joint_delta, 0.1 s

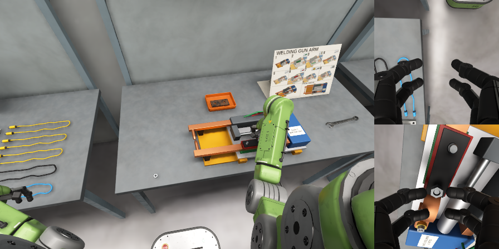R joints 26 -1 34 77 127 129 85, 472 -425 108, 6 -16 -99, 94 34 0, 26, tips 18 -21 130, 18 21 130, -18 20 130, -18 -19 130. L joints 56 -16 67 62 61 -148 5, 304 532 165, 0 0 -100, -100 -1 0, 45, tips 19 31 146, 18 -31 146, -18 -31 147, -18 31 146. Torso joints 818. Base. Head -9 54. Camera 105 -10 823, 57 -9 -81, -15 -99 0

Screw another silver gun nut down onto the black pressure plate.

R516479522497576458220499t500500500i500500500m500501500r500499500 L500500500500500500500501i500499500m500499500r500500500
